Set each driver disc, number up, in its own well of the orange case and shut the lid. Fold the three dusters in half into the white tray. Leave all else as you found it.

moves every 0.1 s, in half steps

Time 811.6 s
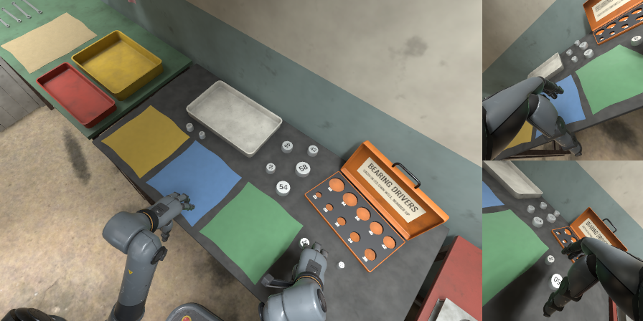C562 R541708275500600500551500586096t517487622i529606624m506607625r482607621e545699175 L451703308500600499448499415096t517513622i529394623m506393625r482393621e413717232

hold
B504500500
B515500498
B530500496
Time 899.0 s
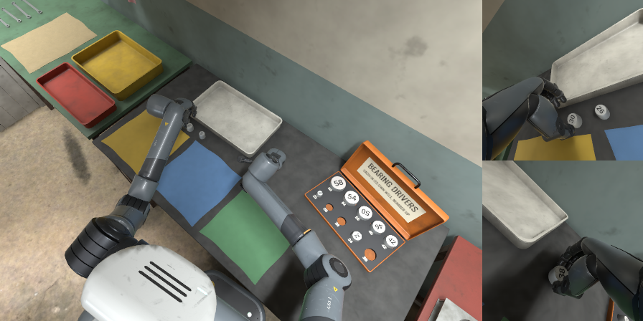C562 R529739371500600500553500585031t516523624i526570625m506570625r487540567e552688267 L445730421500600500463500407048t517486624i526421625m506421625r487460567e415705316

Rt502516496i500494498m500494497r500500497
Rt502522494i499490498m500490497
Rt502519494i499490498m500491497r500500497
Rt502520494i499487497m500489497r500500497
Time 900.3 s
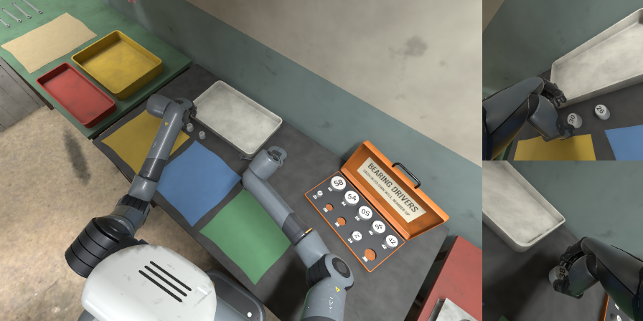C562 R529733370500600500553500585026t516526623i526569624m506569624r487541557e553687267 L445730421500600500463500407048t517486624i526421625m506421625r487460567e415705316

R529452469500504500500e537494480
R544470456500506500500e541502463
R554490445499508502500e542510452
R557500442499510502500e540512445
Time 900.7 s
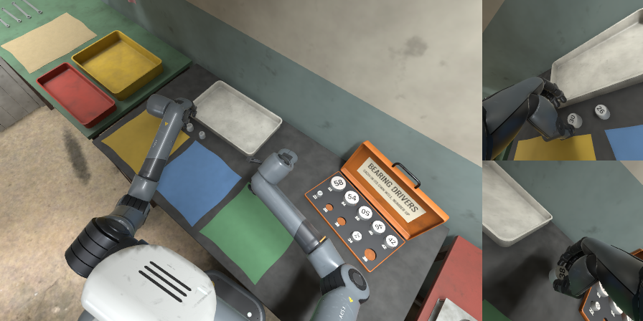C562 R538726361500600500556500583026t516526623i526569624m506569624r486542556e562688259 L445730421500600500463500407048t517486624i526421625m506421625r487460567e415705316

R558502443500510500500e538510444
R558502443500510500500
R555500444500508500500
R555500444498508499500 L500498500
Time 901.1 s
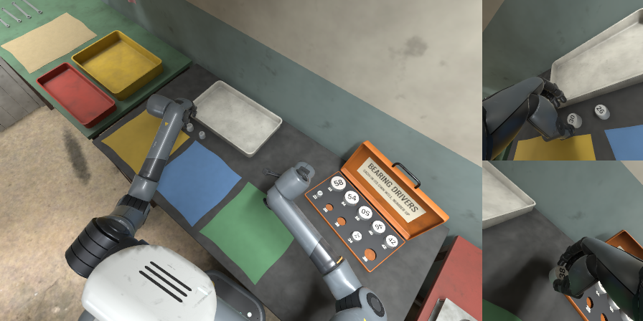C562 R550727349500600501562499579026t516526623i525569624m506569624r486542556e570690246 L445730421500600500463500407048t517486624i526421625m506421625r487460567e415705316

R557500442497510500500
R557502442499510502500e529496439
R555500444500508500500e527492438
R558500443500508500500e523490438
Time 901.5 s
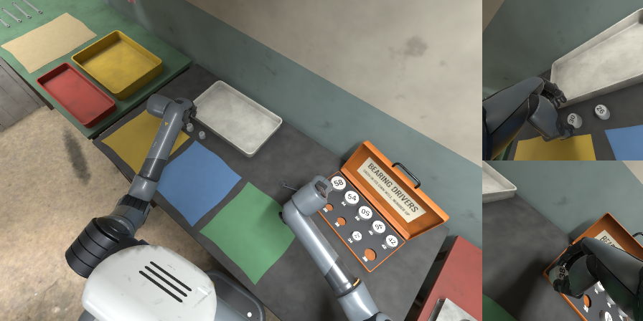C562 R563727336500600500567500574026t516526623i525569624m506569624r486542556e576689232 L445730421500600500463500407048t517486624i526421625m506421625r487460567e415705316

R557500442500510500500e520490438
R557500442498510499500e518488437
R555500444498508499500e516484440
R558502443499508502500
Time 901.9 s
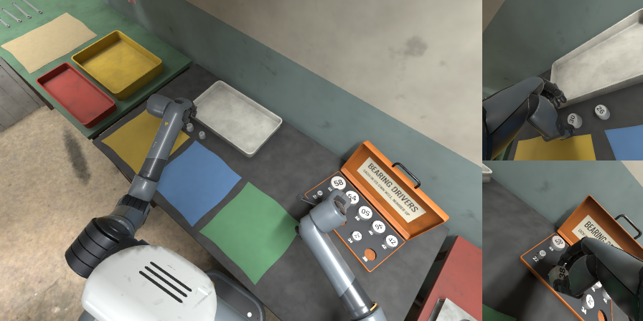C562 R575727323500600500572500570026t516526623i525569624m506569624r486542556e580687218 L445730421500600500463500407048t517486624i526421625m506421625r487460567e415705316

R558502443499510502500
R557500442500510500500
R557500442500510500500
R557500442500508500500
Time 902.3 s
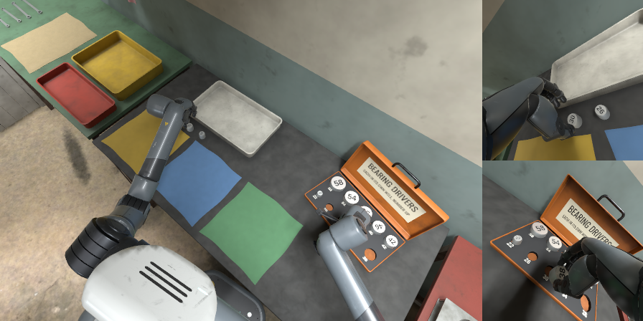C562 R587727310499600500576500565026t516526623i525569624m506569624r486542556e582682204 L445730421500600500463500407048t517486624i526421625m506421625r487460567e415705316

R557500442498508499500e508462441
R557500442498510499500
R558500443500510500500
R555504444500510500500
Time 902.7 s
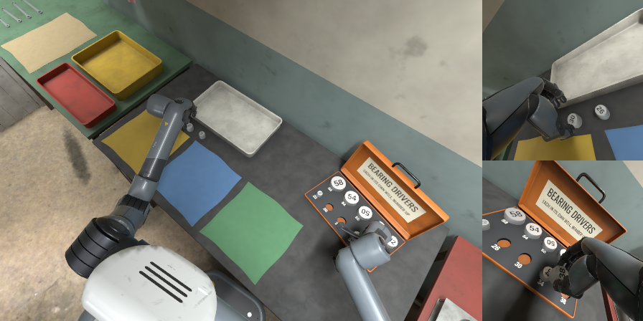C562 R600727298500600500580500559026t516526623i525569624m506569624r486542556e582674192 L445730421500600500463500407048t517486624i526421625m506421625r487460567e415705316

R551508446500510500500
R538522461
R520534480498502499500
R507530493
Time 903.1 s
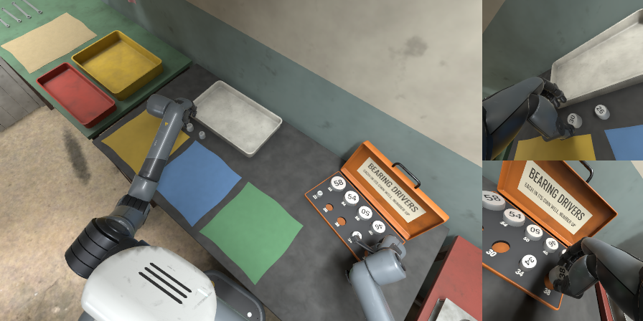C562 R608731289500600500583500556026t516526623i525569624m506569624r486542556e581671185 L445730421500600500463500407048t517486624i526421625m506421625r487460567e415705316

R501520498
hold
R497502500
hold
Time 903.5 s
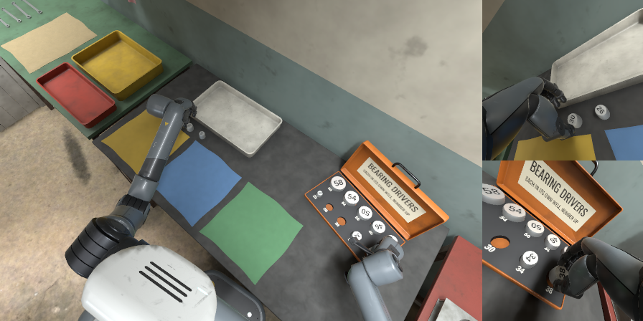C562 R608734289500600500583500556026t516526623i525569624m506569624r486542556e580673186 L445730421500600500463500407048t517486624i526421625m506421625r487460567e415705316

hold
hold
R498498499
R495500496
R495502496
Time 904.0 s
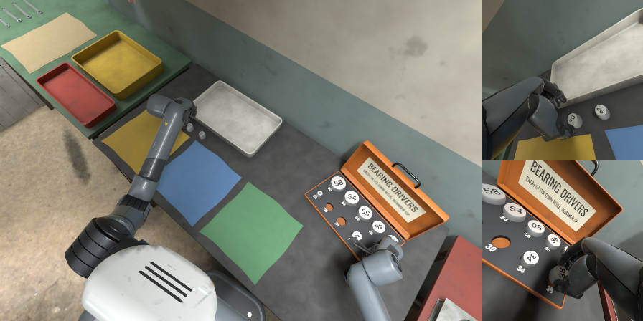C562 R608734289500600500583500556026t516526623i525569624m506569624r486542556e580673185 L445730421500600500463500407048t517486624i526421625m506421625r487460567e415705316

R498504499
R500504500
R500504500
R500504500
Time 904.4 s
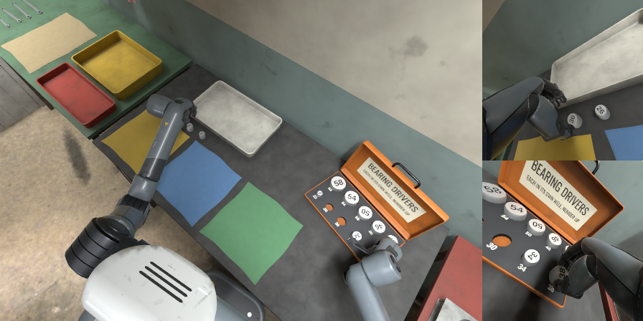C562 R607735289500600500583500556026t516526623i525569624m506569624r486542556e580673185 L445730421500600500463500407048t517486624i526421625m506421625r487460567e415705316

R500504500
R500504500
R500504500
R500504500
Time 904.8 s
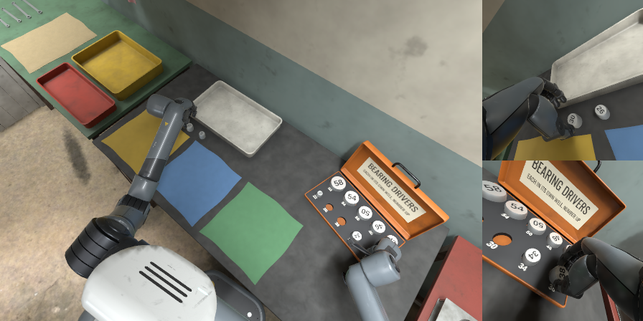C562 R607736289500600500583500556026t516526623i525569624m506569624r486542556e580674186 L445730421500600500463500407048t517486624i526421625m506421625r487460567e415705316

R500504500
R500504500
R500504500
R500504500
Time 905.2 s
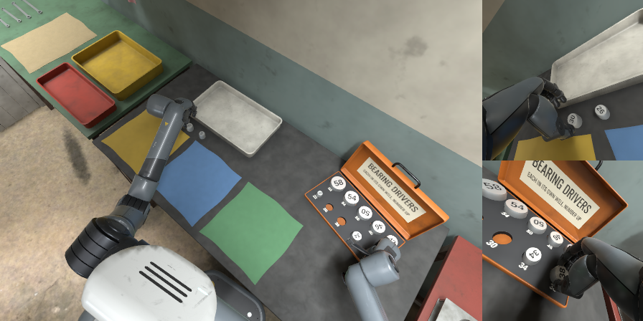C562 R607737289500600500583500556026t516526623i525569624m506569624r486542556e579674186 L445730421500600500463500407048t517486624i526421625m506421625r487460567e415705316

R498506499
hold
R500500500
hold
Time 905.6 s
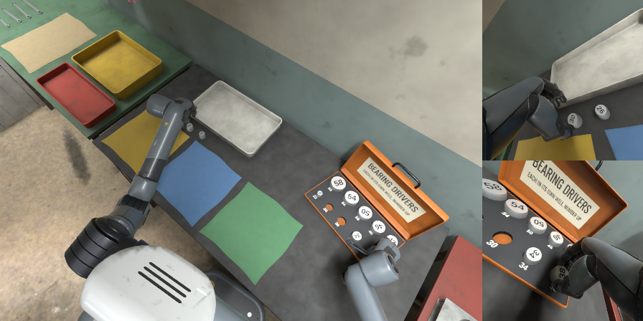C562 R607737289500600500583500556026t516526623i525569624m506569624r486542556e579675186 L445730421500600500463500407048t517486624i526421625m506421625r487460567e415705316

hold
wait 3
Rt503519495i499490498
Rt501509498i500495499m500495499
R500502497502500501500t500499500i500501500m500501500
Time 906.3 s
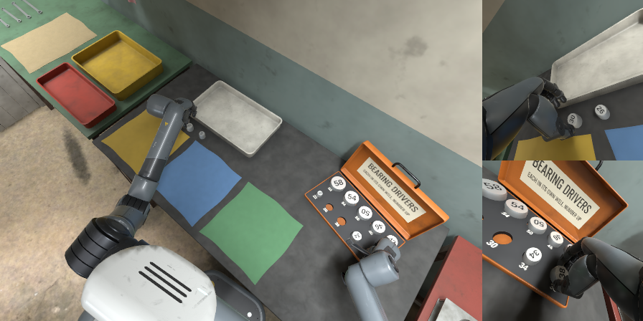C562 R607737289500600500583500556027t516525623i526569625m506569624r486542556e579675186 L445730421500600500463500407048t517486624i526421625m506421625r487460567e415705316

hold
Rt500499500i500502500m500502500
R500500500t500498500i500502500m500502500
Rt500496500i500504500m500504500
Rt500493500i501507500m500506500r500499504
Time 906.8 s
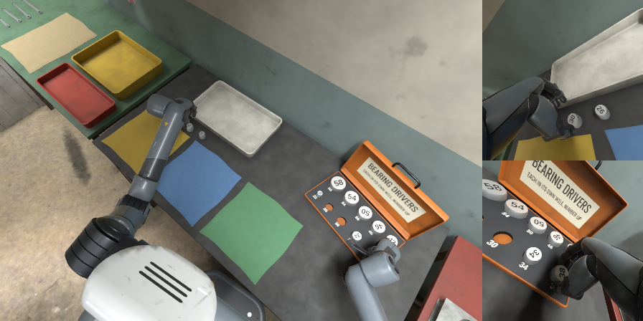C562 R607737289500600500583500556035t516522623i526573625m506573624r486542556e579674185 L445730421500600500464500407048t517486624i526421625m506421625r487460567e415705316

R500500500i500504500m500504500r500498506
Rr500498508
hold
Rr500500504
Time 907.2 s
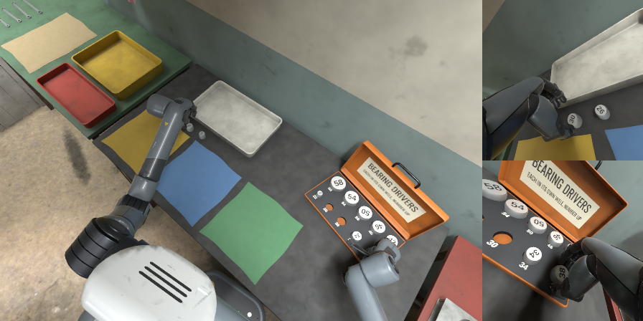C562 R607737289500600501583500556043t516517623i526576625m506576624r487540564e579674185 L445730421500600500463500407048t517486624i526421625m506421625r487460567e415705316

Rr500500503
Rr500500502
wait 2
R500496500 L500500500500498500500
R500490500 L500500500500496500500t500499500
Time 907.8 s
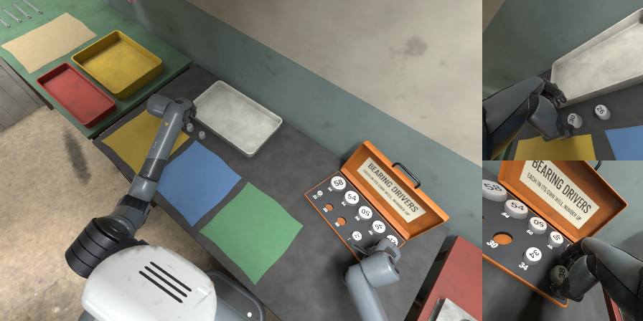C562 R607737289500600501583500556043t516517623i526576625m506576624r487540567e579674185 L445730421500600500464500407048t517486624i526421625m506421625r487460567e415705316

R500482500 L500500500500492500500
R501472498 L500500500500486500500i500501500m500501500
R503460500 L501502498500482500500t500496500i500502500m500502500r500500499
R504448501 L501502498500476500500t500499500i500501500m500501500
